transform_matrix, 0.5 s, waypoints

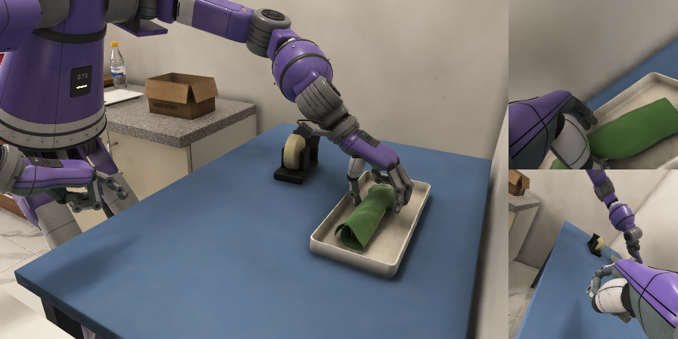R 343 -226 71, 8 24 -97, 32 91 26, 0, tips 33 78 94, 29 110 121, 5 40 64, -10 38 59. L 696 137 37, 17 0 -98, -98 -2 -17, 58, tips 15 -11 124, 23 -83 125, 7 -83 126, -10 -40 66. Base. Camera 848 -525 396, -50 76 -42, 84 54 0
right matrix: -0.945 0.316 0.082 0.343 0.326 0.913 0.244 -0.226 0.002 0.257 -0.966 0.071; gripper: 0.000; thumb: 0.033 0.078 0.094; index: 0.029 0.110 0.121; middle: 0.005 0.040 0.064; ring: -0.010 0.038 0.059
left matrix: 0.022 -0.984 0.174 0.696 -1.000 -0.021 0.004 0.137 0.000 -0.175 -0.985 0.037; gripper: 0.058; thumb: 0.015 -0.011 0.124; index: 0.023 -0.083 0.125; middle: 0.007 -0.083 0.126; ring: -0.010 -0.040 0.066
base: 0.000 0.000 0.000

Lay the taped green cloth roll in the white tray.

right matrix: -0.945 0.315 0.083 0.342 0.326 0.913 0.244 -0.225 0.001 0.257 -0.966 0.071; thumb: 0.034 0.078 0.095; index: 0.029 0.111 0.122; ring: -0.010 0.038 0.058
left matrix: -0.067 -0.986 0.156 0.632 -0.998 0.067 -0.004 0.143 -0.006 -0.156 -0.988 0.097; thumb: 0.015 -0.009 0.124
base: 0.000 0.000 0.001
